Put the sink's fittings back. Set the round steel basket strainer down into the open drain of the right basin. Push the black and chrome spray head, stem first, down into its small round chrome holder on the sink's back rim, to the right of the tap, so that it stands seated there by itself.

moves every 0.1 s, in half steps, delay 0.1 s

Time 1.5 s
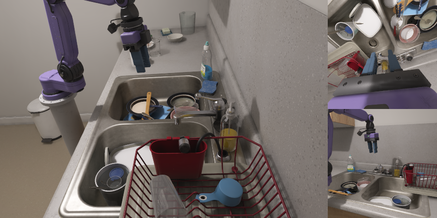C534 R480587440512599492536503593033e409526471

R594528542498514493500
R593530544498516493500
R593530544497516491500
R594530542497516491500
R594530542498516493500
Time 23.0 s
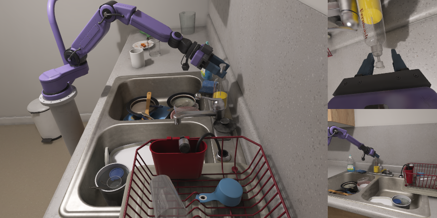C534 R551606460580550468537500593050e446551497

R496518492
R497518491
R496514492
hold
hold
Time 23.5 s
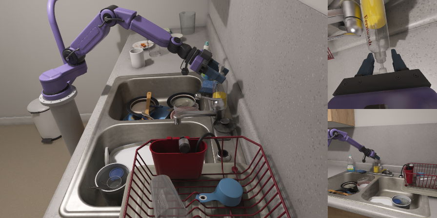C534 R550611458580550468537500593050e446555497

hold
R491496501500500500492
R481490507
R464478514
R448468518
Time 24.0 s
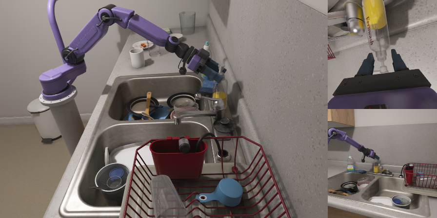C534 R547609460580550468537500593050e444554498

R436462511503504503500
R433462500505506506500
R452472485506508508500
R473486473508510509500
R482494465510510509500
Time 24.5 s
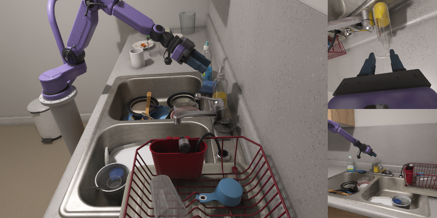C534 R532600460577554466542498591042e432541501

R483494466510510509500
R481492461508510509500
R480492456510510509500e493482456
R481492454511512512500
R479490452513514512500
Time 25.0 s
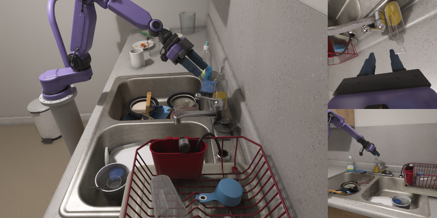C534 R527598449568564464551494586042e431532489

R473488437516518515500
R469486425517520518500
R467486423519520519500
R467486423519522519500
R468490421520524517500
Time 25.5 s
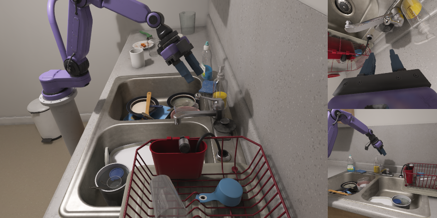C534 R519594430550579465567491574042e430531476

R468494421519526514500
R468500421520528510500
R472504422519528508500
R474508423519530506500
R477512426518530503500
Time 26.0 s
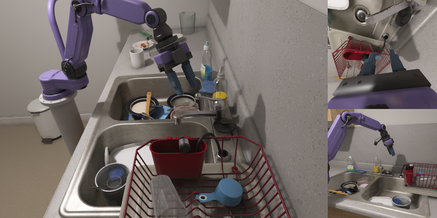C534 R511594409533590470584487553042e434536462

R477512426518530503500
R477512426518530503500
R477514426516530503500
R478516428516530503500
R484520430516528503500
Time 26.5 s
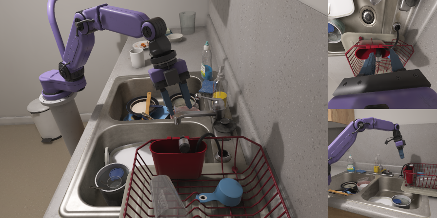C534 R504597389522595478596483524042e439545446

R493526435514522502500
R505530451508512500500
R511528470
R510516486498502499500
R506506495
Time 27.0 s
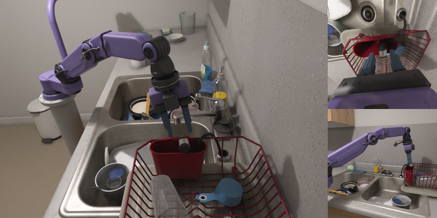C534 R504605376518597484598483509042e444563429

hold
hold
hold
R501508498
R503520497
R506536495
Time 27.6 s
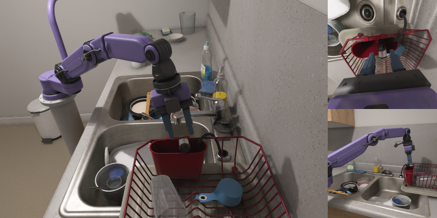C534 R504606375518597483598483509042e445564429

R506548494
R508550494
R508544494
R506536494
R504528493
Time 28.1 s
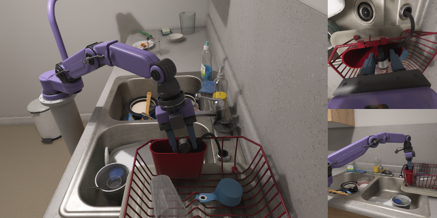C534 R506618373518597483598483509042e446567429

R503518497
R503506499
hold
R500500500
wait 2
R500500500500500500460
R500500500500500500460
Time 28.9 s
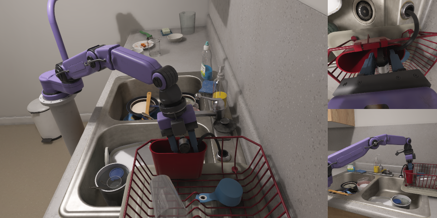C534 R507621373518597483598483509042e447569428

R500500500500500500460
R500500500500500500467
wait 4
R498490499501500498500
R497478501499500496500
R494456505498500493500
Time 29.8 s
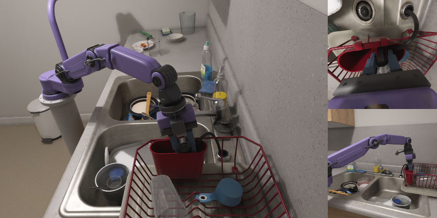C534 R506620373519597483598482509032e446568428

R494436506497500491500
R490422505495500488500
R491420508493498487500
R496432513489490488500
R502448515486482490500
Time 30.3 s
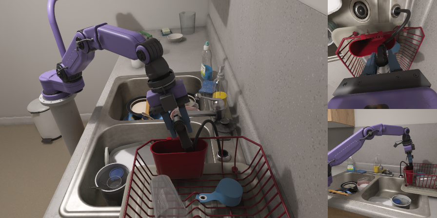C534 R505602375529593479596473512032e440556433

R507464517486476491500
R510478516483472493500
R513488519483472495500
R514490521483472495500
R513492519483470495500
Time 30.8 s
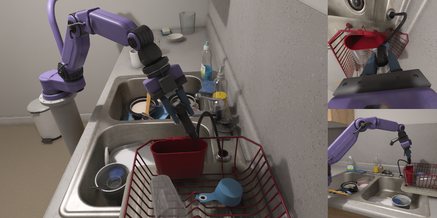C534 R507594380541587473588470538032e435545441

R512494516482470497500
R513494519484470497500
R514492521485470495500
R513494519485472495500
R512494516485474495500
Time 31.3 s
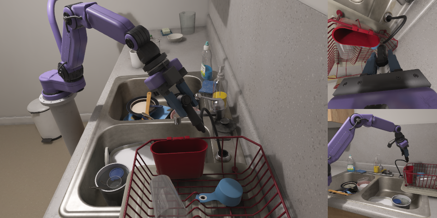C534 R511593385552581473571476566032e432540445

R509496513489480496500
R507496511492486498500
R504498508496492499500
hold
hold
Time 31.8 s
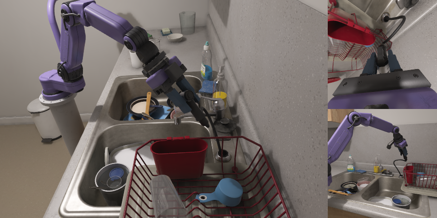C534 R513592387558577474561480577032e430538447

hold
R502500501497496501500
R505500504496492501500
R506500506491488501500
R508500509484482503500
R513500512482476505500
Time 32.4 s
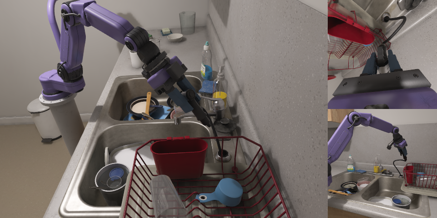C534 R514592388559577474555485582032e430538447

R515502513480472504500
R515502513478472504500
R515502513478472504500
R515502513479472506500
R513502512479472506500
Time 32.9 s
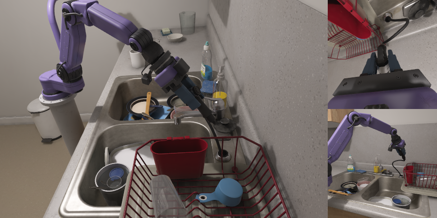C534 R518593392562574474532506594032e430538448

R515502513478470504500
R515502513478470504500
R514502515478472504500
R514502515480472504500
R517504514480472504500
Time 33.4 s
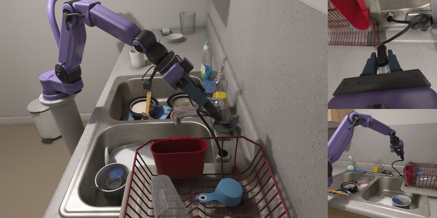C534 R522593395566572477505527596032e431538448

R519506514477470506500
R518508516478470504500
R518510516480470504500
R520512517480470504500
R522514517480470502500
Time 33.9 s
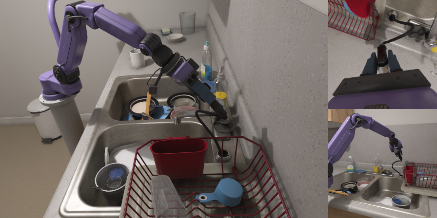C534 R527596400568570481477545586032e433540447

R523518520480470502500
R524518518480470502500
R523518520482470503500
R522520517482470503500
R523520520480468502500
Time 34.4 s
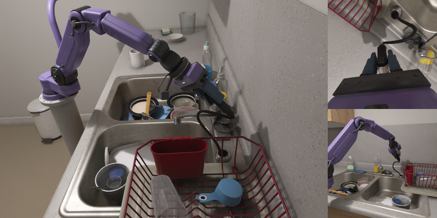C534 R533601405571570489454558567032e436543444

R523520520480468502500
R523522520480470502500
R520522517480470502500
R518524516481472500500
R516528517481474500500
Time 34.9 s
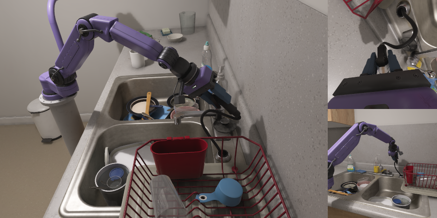C534 R539607410571570497436567539032e441549442

R514532517482474498500
R510534514482474497500
R509536513482476497500
R509536513482478498500
R507536511482478497500
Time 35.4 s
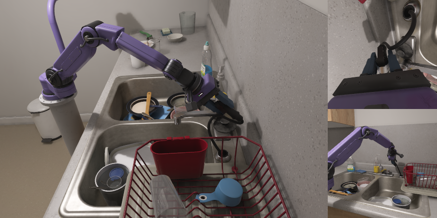C534 R543616414573568502432572510032e444554440

R504534508483480495500
R501532503485482495500
R501532503486482498500
R500532494485486500500
R497532489488488505500
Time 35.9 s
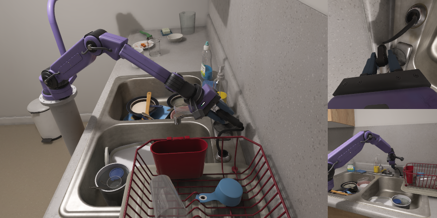C534 R544625415574567505434574487032e445560438

R498524485493494508500
R499512483496500511500
R497506489499502510500
R497502495
hold
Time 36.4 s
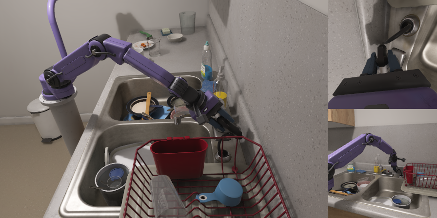C534 R543630412569572504429568481032e448563437

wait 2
Re506492506
hold
Re509490511
hold
Re510492514
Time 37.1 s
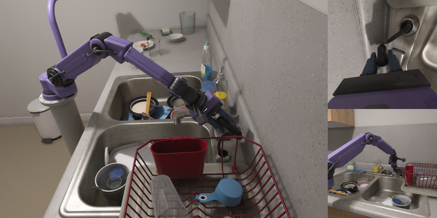C534 R543630411569572504429568481032e449562438

hold
Re510496516
hold
Re509502518
hold
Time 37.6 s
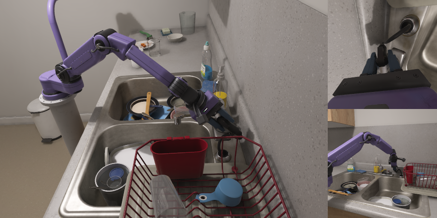C534 R543630412569572504429568481032e451561441

Re507506517
hold
Re505508516
Re505512516
Re505514518
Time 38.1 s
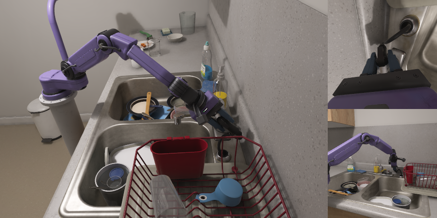C534 R543630411569572504429568482032e453563445

Re502514513
Re502516513
Re502518513
Re502520513
Re500522513
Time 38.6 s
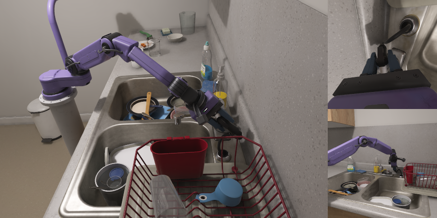C534 R543630412569572504429568482032e454567449

Re500524513
Re500526513
Re499526510
Re499528510
Re500530508
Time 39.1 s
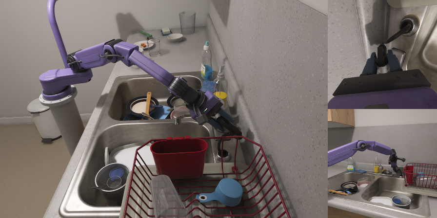C534 R543630412569572504429568481032e454574452

Re500532508
Re500534508
Re500532506
R502502507501502503500
R505502516507502504500
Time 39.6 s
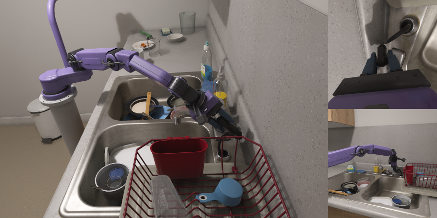C534 R543630412569572504429568481032e453583454

R513502527513502506500
R512504529516506509500
R509504524519510508500
R506502514522514505500
R503502505523518501500
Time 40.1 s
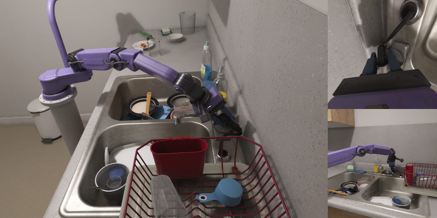C534 R546631418565576509424565493032e456582454

R500502500521520500500
R499500497521520500500
R499500497521522500500
R499502497521522500500
R499500496521522500500
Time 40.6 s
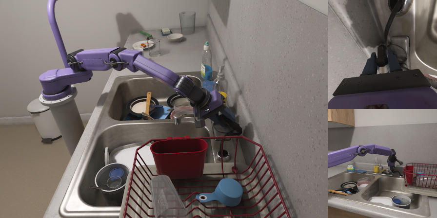C534 R546631418566574513425563521032e456581453

R499500496521522500500
R499500497521520500500
R497500495521520498500
R498500493521522498500
R497500495524520497500
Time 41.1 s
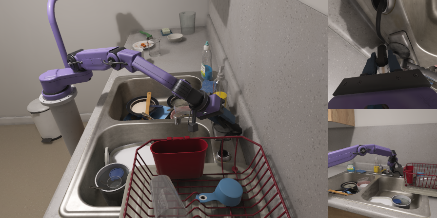C534 R546632417569571514433557548032e455581452

R497500495526520498500
R496500492526520498500e494508492
R496498492526518496500
R495498490526518496500
R495498490526520496500
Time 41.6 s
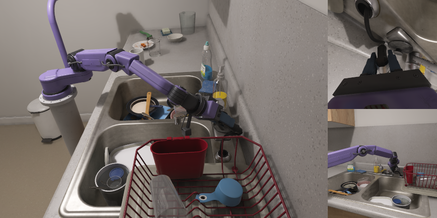C534 R545631415574565516446544572032e453582450

R497498491526520496500
R497498491527518494500
R495500490528516492500
R496502492524516489500
R495504494515510484500
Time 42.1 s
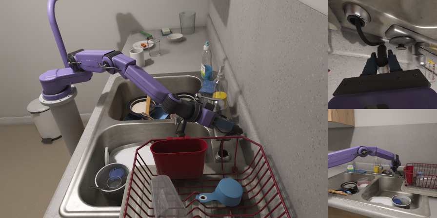C534 R544631412581556519462525589032e451582448

R495506496509506478500
R495506496503502476500
R496508499497498476500
R496506499495498475500
R497506497495498475500
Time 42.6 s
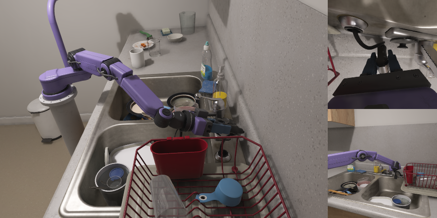C534 R542633411591538519470525592032e448589448

R497506497495498475500
R496508499497500476500
R497508501497498476500
R496506499495498475500
R496506499495498475500
